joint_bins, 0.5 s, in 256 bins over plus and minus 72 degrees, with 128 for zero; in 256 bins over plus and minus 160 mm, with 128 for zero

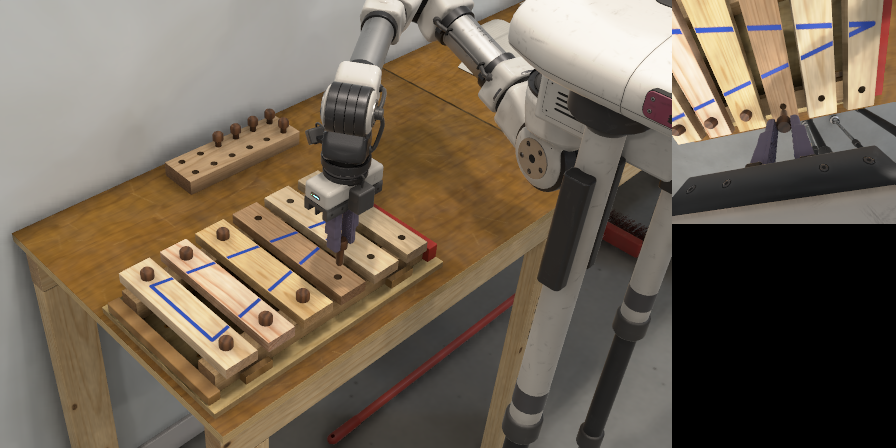R joints 14 108 -79 136 -70 85 -57, 413 269 146, 1 0 -100, 0 -100 0, 19. Torso joints 615. Base. Camera -292 1008 994, 54 -56 -63, -69 -72 4

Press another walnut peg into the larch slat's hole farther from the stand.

127 125 120 129 121 124 129 1 128 128 128 128
